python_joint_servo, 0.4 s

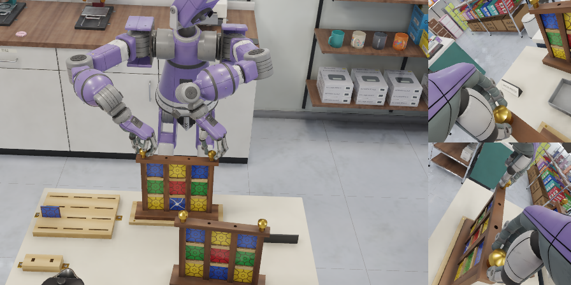R joints 109 39 -83 74 114 -70 -45, 559 -117 294, 0 0 -100, 22 98 0, 23, tips 15 27 124, 24 65 125, 6 65 125, -10 42 56. L joints 125 18 -106 83 77 -103 123, 559 113 294, 0 0 -100, -45 -89 0, 23, tips 15 -28 124, 24 -67 125, 6 -65 125, -10 -43 56. Torso joints 491. Base. Camera 2001 85 1367, -81 2 -58, -1 100 5
right.servo_j([1.905, 0.677, -1.453, 1.297, 1.996, -1.225, -0.780])
right.gripper.move(0.023)
right.move_thumb(0.015, 0.027, 0.124)
right.move_index(0.024, 0.065, 0.125)
right.move_middle(0.006, 0.065, 0.125)
right.move_ring(-0.010, 0.042, 0.056)
left.servo_j([2.174, 0.316, -1.851, 1.444, 1.336, -1.797, 2.151])
left.gripper.move(0.023)
left.move_thumb(0.015, -0.028, 0.124)
left.move_index(0.024, -0.067, 0.125)
left.move_middle(0.006, -0.065, 0.125)
left.move_ring(-0.010, -0.043, 0.056)
torso.move(0.491)
base.move(0.000, 0.000, 0.000)

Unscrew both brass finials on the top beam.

right.servo_j([2.030, 0.788, -1.629, 1.632, 1.599, -0.971, 0.133])
right.gripper.move(0.029)
right.move_thumb(0.016, 0.025, 0.124)
right.move_index(0.024, 0.069, 0.125)
right.move_middle(0.006, 0.068, 0.125)
left.servo_j([2.203, 0.525, -1.844, 1.714, 1.183, -1.487, 1.700])
left.gripper.move(0.027)
left.move_thumb(0.015, -0.026, 0.124)
left.move_index(0.024, -0.069, 0.125)
left.move_middle(0.006, -0.069, 0.125)
left.move_ring(-0.010, -0.042, 0.056)
